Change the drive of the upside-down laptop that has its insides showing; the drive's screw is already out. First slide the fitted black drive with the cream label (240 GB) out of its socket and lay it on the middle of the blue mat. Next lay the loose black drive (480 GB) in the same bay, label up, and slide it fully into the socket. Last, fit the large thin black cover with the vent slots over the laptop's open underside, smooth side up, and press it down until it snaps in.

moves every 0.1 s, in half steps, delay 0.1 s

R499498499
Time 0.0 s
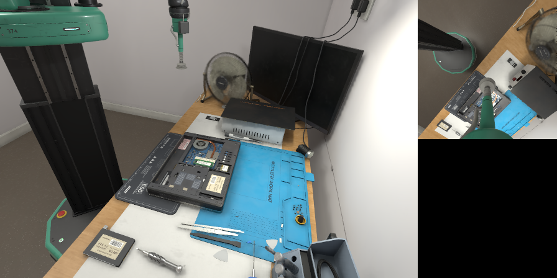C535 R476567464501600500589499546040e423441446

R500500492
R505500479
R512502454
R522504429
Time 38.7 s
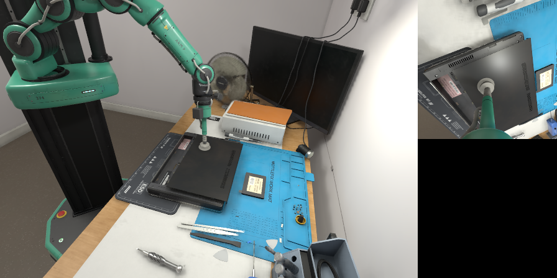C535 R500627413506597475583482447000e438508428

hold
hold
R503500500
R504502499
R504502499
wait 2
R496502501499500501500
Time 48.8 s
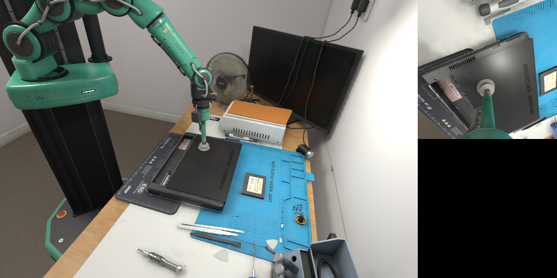C535 R500631413507597477583482448040e439508428

R496490501
R497486500
R497480497
R501474486503498500500
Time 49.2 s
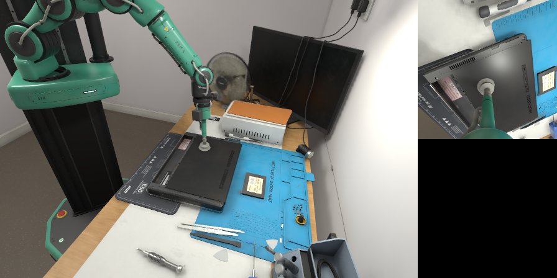C535 R500628414507597477583482448040e438506428

R504474472507500502500
R509484451517500504500
R513494434525500507500
R513500426527502508500
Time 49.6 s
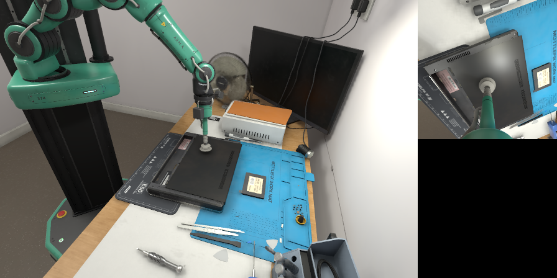C535 R502624406505599485584488447040e438506419

R512500433524502508500
R506506454515500505500
R501508475507500502500
R499506490503500500500
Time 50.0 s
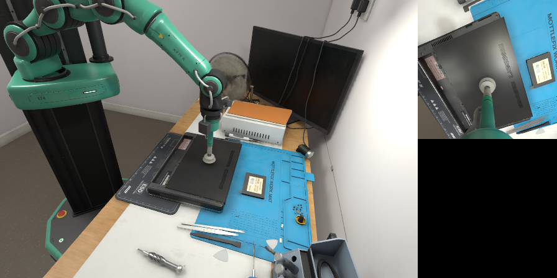C535 R504625394500600500584500445040e440513409

hold
hold
hold
hold
hold
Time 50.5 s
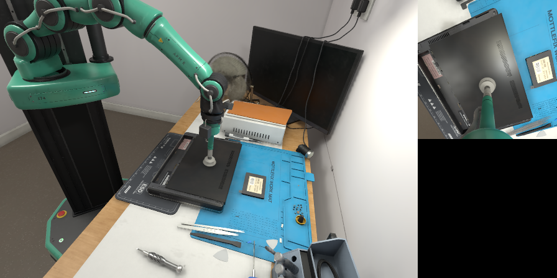C535 R504626393500600500584501445040e440513409

R497498503
R496496504
R496496504
hold
hold
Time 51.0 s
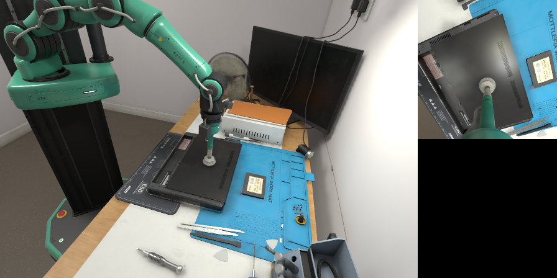C535 R504625393500600500584501445040e440513409

R497502500500500500460
R497508500
R499510501
R499510501
hold
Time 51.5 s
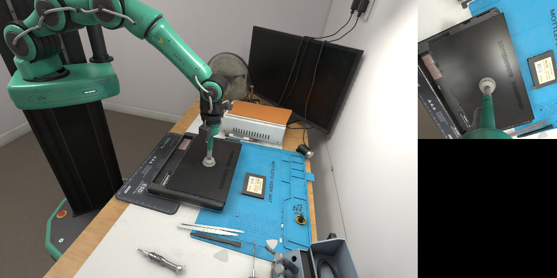C535 R504627394500600500584500445000e440514409

R499508499
R499514499
R499518499
R499526499
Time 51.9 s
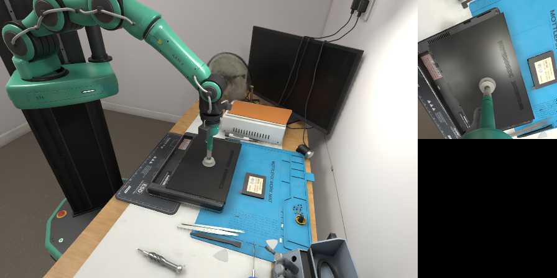C535 R504627394500600500584500445000e441515409

R499532499
R499536499
R497540500
R497540500
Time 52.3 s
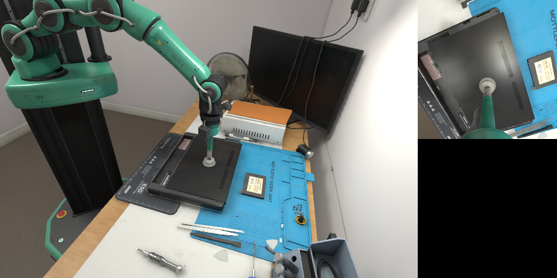C535 R504627394501600500584499445000e441516409

R497540500
hold
hold
R497520500
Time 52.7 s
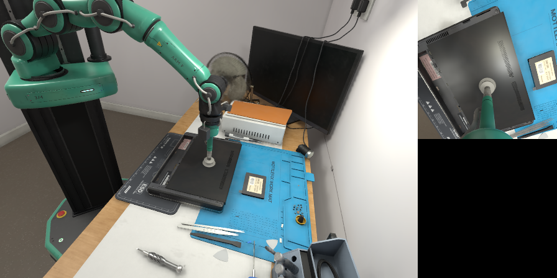C535 R504628393501600500584499445000e441517409

R497506500
R497494500
R497488500
R500486500
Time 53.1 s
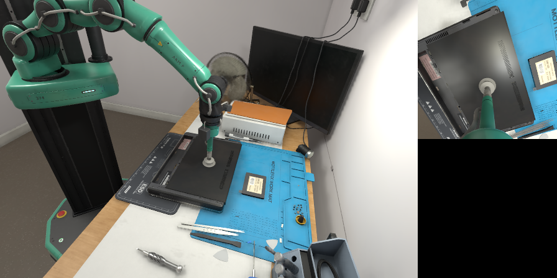C535 R504628393500600500584500445000e440515409

R500486500
hold
hold
R499492501500500500530
R499498501
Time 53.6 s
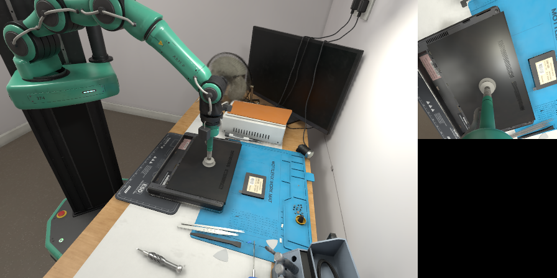C535 R504628393500600500584500445000e440515409

hold
R499496501
R496488501
R496478501
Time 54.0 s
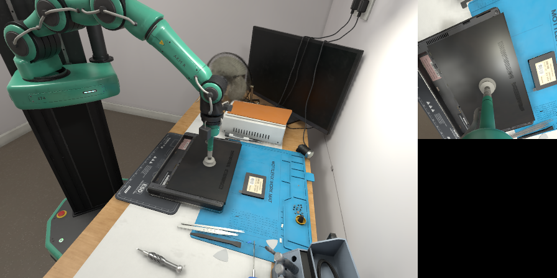C535 R504628394500600500584500445040e440514410

R494458500
R490440501
R480424505
R473416506
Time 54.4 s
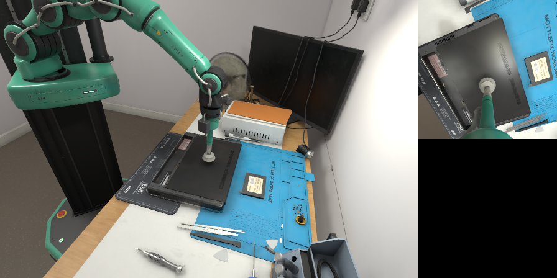C535 R503618394500600500584500445040e436505410

R471422507
R476434506
R481454506
R489472502
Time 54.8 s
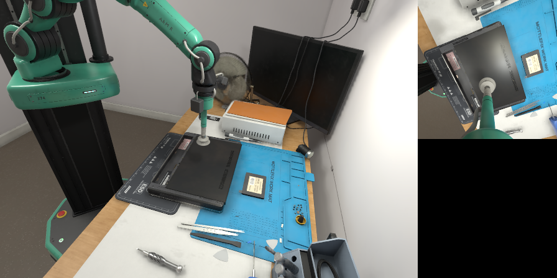C535 R497603395500600500584500445040e430494412

R493488501
hold
hold
hold
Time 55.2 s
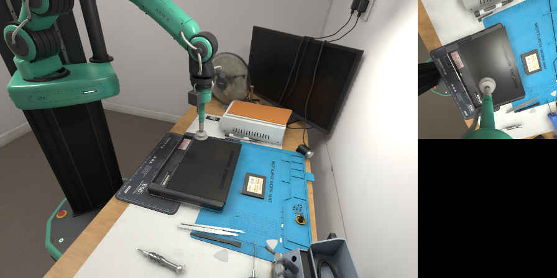C535 R497601396500600500584500445040e429493412

hold
hold
hold
hold
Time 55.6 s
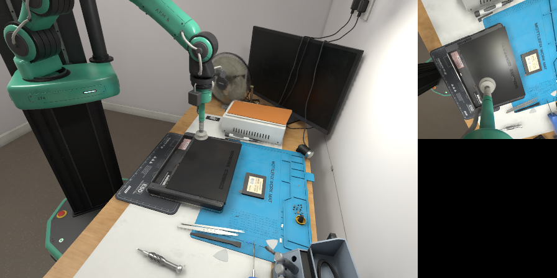C535 R497601396500600500584500445040e429493412

hold
hold
hold
hold
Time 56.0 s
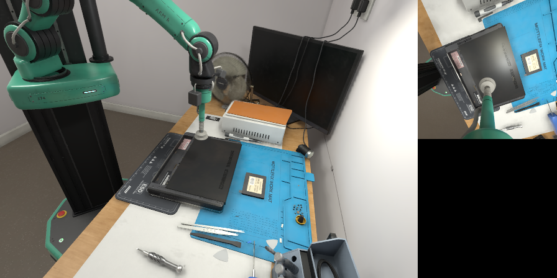C535 R497601396500600500584500445040e429493412

done
